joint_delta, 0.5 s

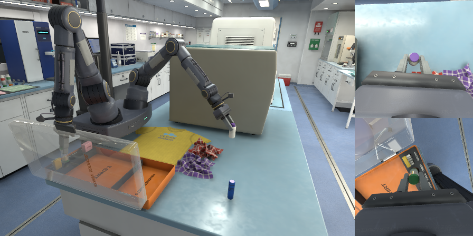R joints 57 3 -36 148 -22 1 42, 39 -413 109, -7 -14 -99, -93 38 1, 27. L joints -24 59 -20 80 -22 7 21, 687 68 142, 63 -12 -77, -19 -98 0, 31. Torso joints 594. Base. Camera 816 -1031 579, -35 87 -34, 93 37 2

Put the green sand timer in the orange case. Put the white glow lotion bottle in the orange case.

R623502612505507490481496 L500500500500500500500497 B500500500
